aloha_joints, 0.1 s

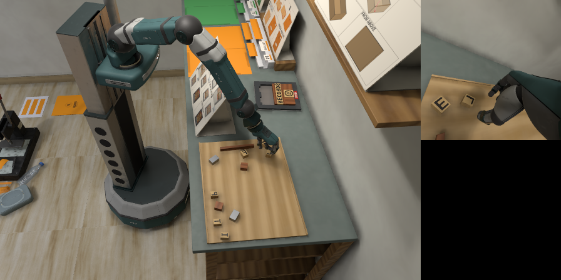R joints 14 61 83 -2 5, 711 -147 84, 1 5 -100, 95 -31 0, 25, tips 16 19 125, 15 74 125, 6 44 75. Torso joints 786. Base. Camera 672 -1024 1172, -15 62 -77, 97 24 0
[0.249, 1.072, 1.450, -0.027, 0.081, 0.26, 0.016, 0.019, 0.125, 0.015, 0.074, 0.125, 0.006, 0.044, 0.075, 0.786, 0.000, 0.000, 0.000]

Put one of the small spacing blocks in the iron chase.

[0.279, 1.035, 1.560, -0.110, -0.190, 0.26, 0.015, 0.018, 0.125, 0.015, 0.075, 0.125, 0.006, 0.044, 0.074, 0.786, 0.000, 0.000, 0.000]
